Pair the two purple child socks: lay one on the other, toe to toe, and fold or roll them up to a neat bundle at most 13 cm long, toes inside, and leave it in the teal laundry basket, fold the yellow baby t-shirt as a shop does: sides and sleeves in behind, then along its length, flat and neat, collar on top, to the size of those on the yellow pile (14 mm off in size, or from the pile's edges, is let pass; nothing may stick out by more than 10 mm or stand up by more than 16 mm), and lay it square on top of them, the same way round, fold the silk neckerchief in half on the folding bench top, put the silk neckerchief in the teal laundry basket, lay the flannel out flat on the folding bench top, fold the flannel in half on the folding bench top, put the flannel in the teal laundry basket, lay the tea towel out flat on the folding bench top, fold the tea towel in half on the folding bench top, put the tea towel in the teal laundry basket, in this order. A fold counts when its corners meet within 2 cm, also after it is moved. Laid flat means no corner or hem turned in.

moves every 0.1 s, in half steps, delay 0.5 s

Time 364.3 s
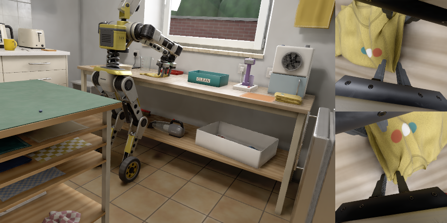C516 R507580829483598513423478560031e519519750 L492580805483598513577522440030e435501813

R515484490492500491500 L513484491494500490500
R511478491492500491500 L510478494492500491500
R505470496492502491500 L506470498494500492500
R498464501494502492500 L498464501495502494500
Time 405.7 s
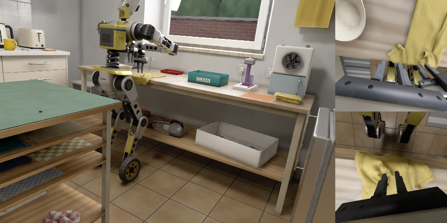C516 R449572791499600500403499526022e513518757 L424558818500600490580494440029e356488840

R545486522500534500500 L538502536504498499500
R548490522498536501500 L536502533504498499500
R549492524498536501500 L533500530
R549494524500536500500 L530500527503498497500e528494502
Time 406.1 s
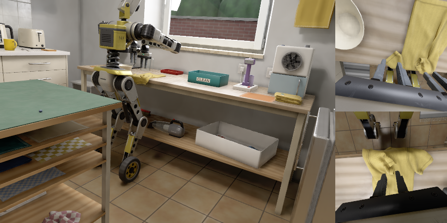C516 R458562796497600502412496548028e518514754 L432558825502600494580495441029e361488841

R549494524500536500500 L528500524
R549494524497536500503 L525500521503498500500
R548496525497536500500 L522500520
R545496525500536500500 L521502519
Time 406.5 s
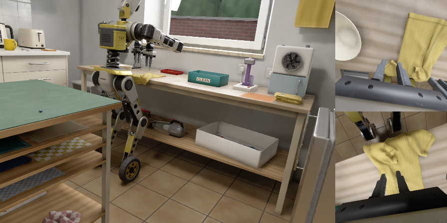C516 R468560801497600502428496569028e522513750 L440558832502600497581496442029e368488843

R543498523500536500500 L523502517
R541498523500536500500 L523502517500498500500
R535498523500536500500 L525502521
R531498524498536501500 L527502522501498502500
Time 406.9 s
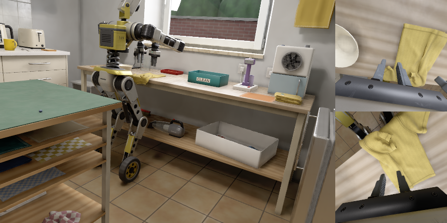C516 R477559805497600501446497584031e524512748 L444558836502600498582497443029e373488843

R527500522498536501500 L527502519
R524502522500538500500 L526504518503498500500
R521504522500538500500 L523504517
R520504520500536500500 L523504517501498502500
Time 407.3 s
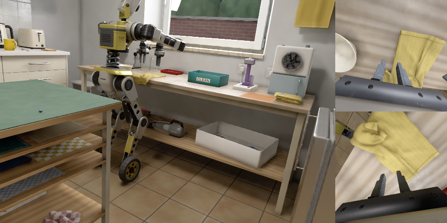C516 R486559810497600502471497596031e525511747 L449559840502600498582497443029e378488843

R520504520500536500500 L521504516
R520504520498536501500 L520502514500498500500
R520504520498536501500 L520502514
R518506519500536500500 L520504514501498502500
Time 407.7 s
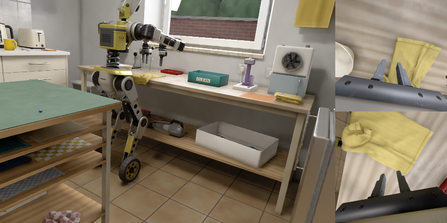C516 R492559815497600502499498600031e523511749 L455559844502600499583498444029e384489843

R517506517500534500500 L519504513501498502500
R516506515498532501500e493494511 L515502511e519496497
R512504514500524500500 L509502508
R508502509500516500500 L508500506
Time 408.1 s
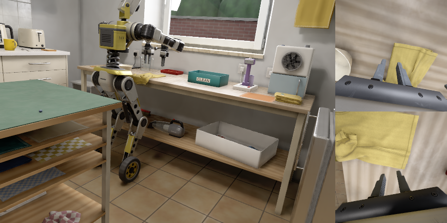C516 R496560819497600502526499597031e522512750 L459560848501600499584499445029e389490842

hold
R501500502500502500500 L501500502500498500500
hold
hold
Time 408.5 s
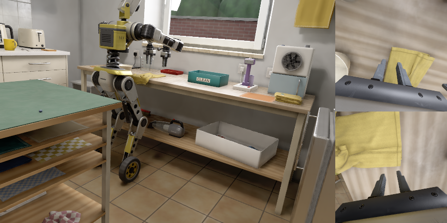C516 R499561823497600502547500588031e521511752 L463561850500600500584500446029e393490841

R501514510499500498497 L503514500
R503528519497502497500 L508530504
R504542526497504497500 L511542507
R506546529499504496500 L511546507
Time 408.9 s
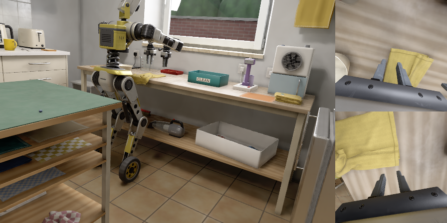C516 R500561823497600502550500586031e520511752 L463561851500600500585500447029e393491841

R505546525 L508546506
R504544517499502498500 L507544505
R503542510 L504542505
R502538506 L501540502
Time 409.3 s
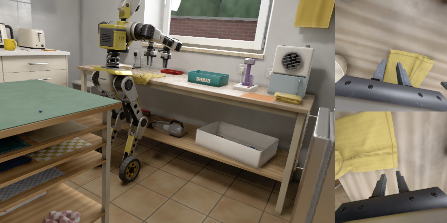C516 R500566827498600501552500586028e517513756 L465566851500600500585500447029e396494841

R501536504 L500538500
R501534502 L500534500e507512496
R501526502 L500528500
R500518500 L501518502
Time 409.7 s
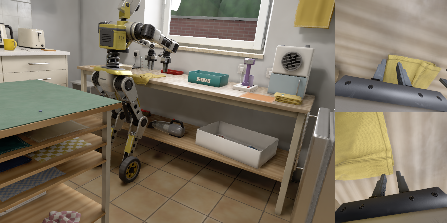C516 R501576831500600499553501585028e511516760 L466576852500600500585500447029e399499839

hold
R500504500
L500504500
hold
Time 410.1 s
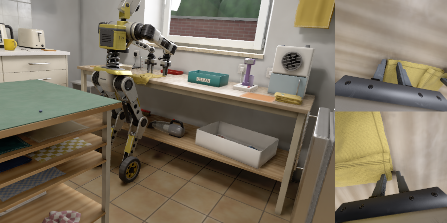C516 R502583831500600500553501585028e509519760 L466583852500600500585500447029e400503838

hold
R499504498500500500494 L500504500501500502495
R499504496500500500490 L500504500501500502490
R499504496
R499504496500502500494 L497504500500500500493
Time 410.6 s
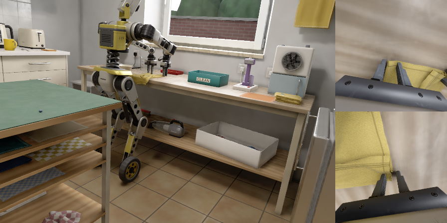C516 R501584831500600500553500585028e508519760 L466584852500600500585500447029e400503838

R499504496
R499504496499500498497 L498504501498500501497
R499504496
R499504496500500500497 L498504501501500502497
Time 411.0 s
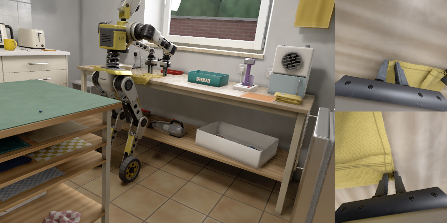C516 R501584831499600500553500585012e509519760 L467584852500600500585500447013e401503838

R499504496
R499504496
R498504494
hold
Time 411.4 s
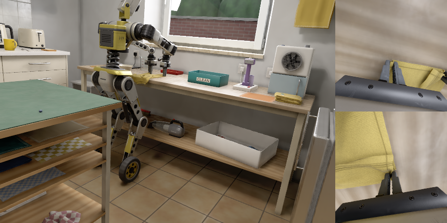C516 R501584830500600500553500585002e509519759 L467584852500600500585499447005e400503838

R499504496
hold
hold
hold
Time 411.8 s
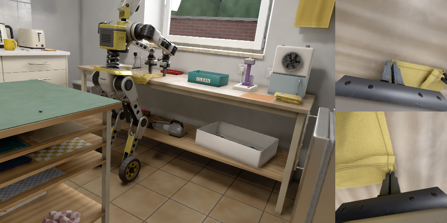C516 R500584830500600500553500585002e510520758 L467584852500600500585500447005e400503838

hold
R503502500 L500500503
R504500502 L500496506
R505498503 L501494507
R506496508 L504494507
R506496510 L508496509
R508498512 L508498512
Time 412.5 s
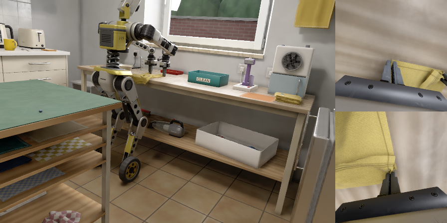C516 R500584829500600500553500585002e510520758 L467584852500600500585500447004e400503838

R509500513 L509500513
R510500515 L510500515
R511500517 L510500515
R509500516 L507500515
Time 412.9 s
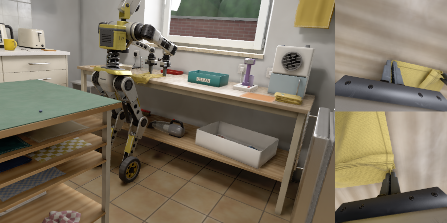C516 R501583831500600500553500585002e509519760 L467583854500600500585500447004e401503838

R506500513 L506502510
R505500509 L506502508
hold
hold
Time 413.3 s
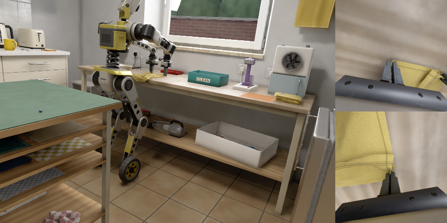C516 R503583834499600500553500585002e506518763 L469583857500600500585500447004e404504837

hold
L498500501
hold
R500502500 L498498501
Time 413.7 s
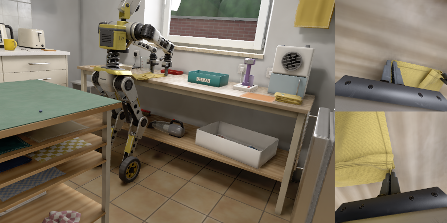C516 R504583836500600500553500585002e503517765 L471583859500600500585500447004e406505836

hold
L498500501
hold
hold
hold
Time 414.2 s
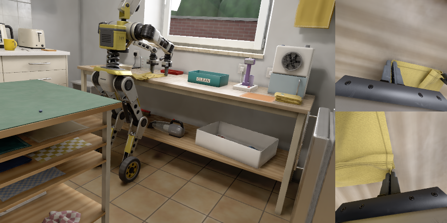C516 R504583836500600500553500585002e503517764 L470583859500600500585500447004e406505836

R501500502500500500506
R503500503500500500512
R502500506
R502500506500500500504
R505500506
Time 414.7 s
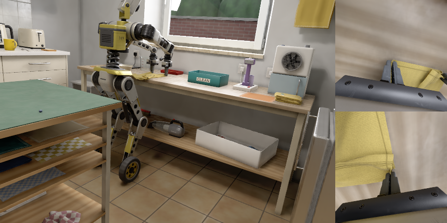C516 R504583836500600500553500585002e503517765 L470583859500600500585500447004e406505836

R505500506
R504494507
R504488507
R504482507
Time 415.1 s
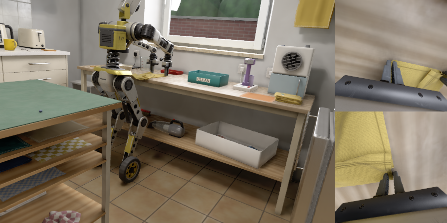C516 R505583837500600500553500585018e502516766 L470583859500600500585500447004e406505836

R501478504
R495470497500496500500
R490462488500490500504
R478454477501482502500e552490472
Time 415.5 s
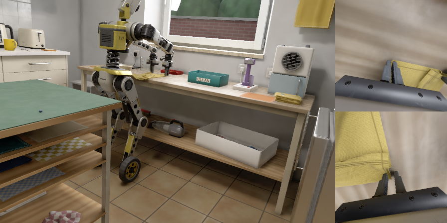C516 R506582838500600500553500585018e500515767 L470583859500600500585500447004e406505836

R468450469503476503507
R463454463503472503500
R460462463503470503508
R459472464501470504500
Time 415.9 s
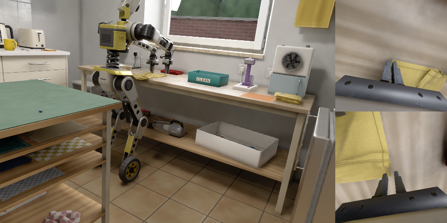C516 R505576838500600500550500586018e503513766 L470583859500600500585500447004e406505836

R458480462500468503500
R456484461501466502500
R455484459501466502503
R454486461501464502500
